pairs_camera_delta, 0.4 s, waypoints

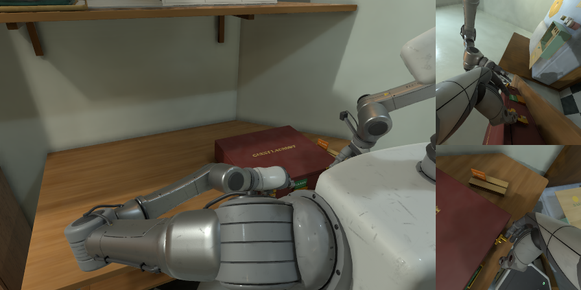R 399 94 945, -60 72 37, 71 26 65, 44, tips 14 21 134, 26 83 136, 7 80 135, -11 43 71. L 196 140 870, 33 36 87, -92 33 21, 27, tips 14 -20 135, 16 -80 136, 7 -47 80, -11 -43 72. Base. Camera 659, 1 -86 -52

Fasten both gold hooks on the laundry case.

R: position x=-2 y=+0 z=-1 rotation rx=+0.0 ry=-0.2 rz=+0.0 grip=-15 thumb thumb_x=+0 thumb_y=+0 thumb_z=+0 index index_x=+0 index_y=-10 index_z=-1 middle middle_x=+0 middle_y=+0 middle_z=+0 ring ring_x=+0 ring_y=+0 ring_z=+0 | L: position x=+2 y=-1 z=+0 rotation rx=+0.1 ry=+0.1 rz=+0.0 grip=-14 thumb thumb_x=+1 thumb_y=-8 thumb_z=-1 index index_x=+0 index_y=+0 index_z=+0 middle middle_x=+0 middle_y=+0 middle_z=+0 ring ring_x=+0 ring_y=+0 ring_z=+0
